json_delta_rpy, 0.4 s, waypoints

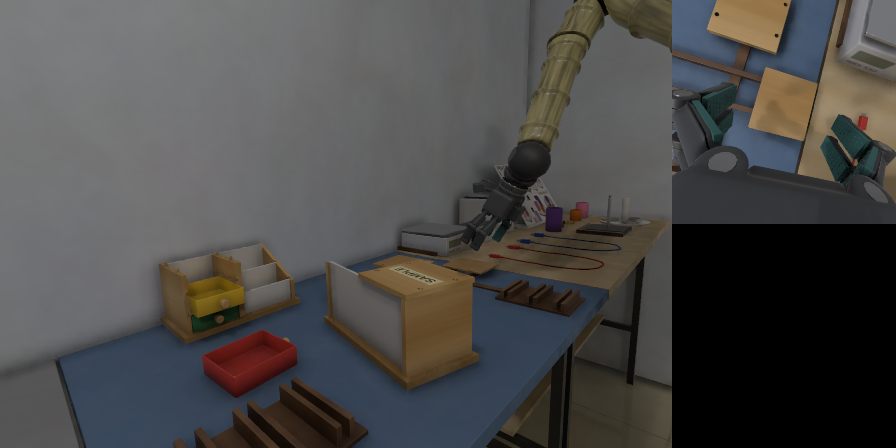R 515 -457 89, 43 -22 -87, -46 -89 0, 112. Base. Camera 542 537 306, 35 -92 -16, -94 -34 -5

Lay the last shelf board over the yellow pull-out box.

{"arm": {"position": {"x": -1.0, "y": -2.9, "z": -59.9}, "rotation": {"roll": -0.3, "pitch": 0.1, "yaw": -0.2}}, "base": {"forward": -0.1, "left": 0.0, "turn_left": 0.0}}
